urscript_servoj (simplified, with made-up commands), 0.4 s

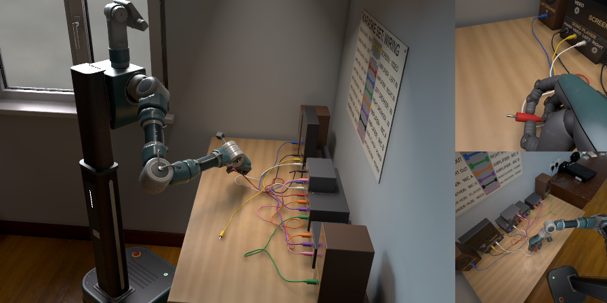R joints -49 37 43 120 81 -53 4, 304 -369 850, 9 49 -86, 98 -22 -3, 0, tips 17 35 107, 24 55 108, 7 44 67, -10 40 59, -21 40 53. Torso joints 709. Base. Camera -944 -1343 1767, 69 56 -46, 64 -77 2
servoj([-0.8618, 0.6477, 0.7436, 2.0872, 1.4135, -0.9283, 0.0677])
rq_move(255)
set_thumb([0.017, 0.035, 0.107])
set_index([0.024, 0.055, 0.108])
set_middle([0.007, 0.044, 0.067])
set_ring([-0.010, 0.040, 0.059])
set_little([-0.021, 0.040, 0.053])
set_torso([0.709])
set_base([0.000, 0.000, 0.0000])

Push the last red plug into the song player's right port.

servoj([-0.7229, 0.5859, 0.7207, 2.2277, 0.9063, -1.0267, 0.7705])
set_thumb([0.020, 0.055, 0.093])
set_index([0.023, 0.037, 0.095])
set_middle([0.007, 0.045, 0.063])
set_ring([-0.010, 0.041, 0.057])
set_little([-0.021, 0.041, 0.052])
set_base([0.000, 0.000, -0.0002])
